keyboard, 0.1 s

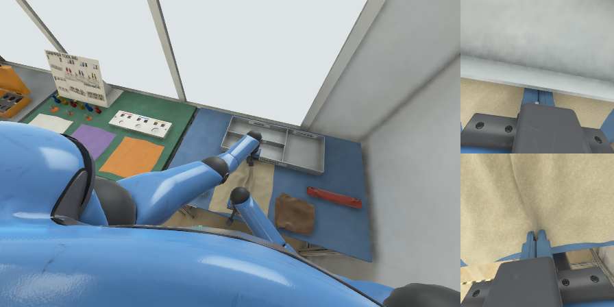R 37 884 201, 0 100 0, 96 0 -29, 5. L 110 884 479, 0 100 1, 96 0 -28, 5. Base. Camera 898, 0 86 51, 100 0 0

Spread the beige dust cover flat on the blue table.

R> r1 z2 L> r1 z2
